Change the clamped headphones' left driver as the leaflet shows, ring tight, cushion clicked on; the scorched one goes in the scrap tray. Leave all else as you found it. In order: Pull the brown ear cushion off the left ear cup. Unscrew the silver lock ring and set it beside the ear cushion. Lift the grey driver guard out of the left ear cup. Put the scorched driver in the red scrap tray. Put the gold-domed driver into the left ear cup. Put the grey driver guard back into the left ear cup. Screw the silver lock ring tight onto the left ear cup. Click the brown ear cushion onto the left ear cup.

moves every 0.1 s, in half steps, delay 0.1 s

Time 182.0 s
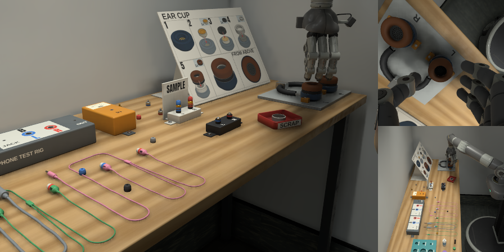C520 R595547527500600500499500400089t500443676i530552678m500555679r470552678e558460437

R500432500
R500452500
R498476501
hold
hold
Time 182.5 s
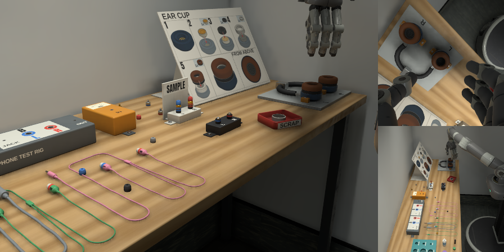C520 R595536527500600500499500400091t500442676i530555678m500556679r470555678e559455436

hold
hold
hold
hold
hold
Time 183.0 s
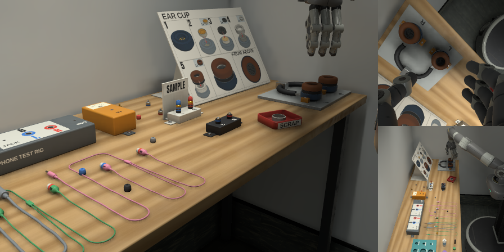C520 R595536527500600500499500400091t500442676i530555678m500556679r470555678e559455436

hold
hold
hold
hold
hold
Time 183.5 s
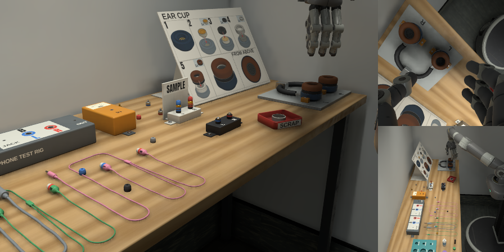C520 R595536527500600500499500400091t500442676i530555678m500556679r470555678e559455436

done
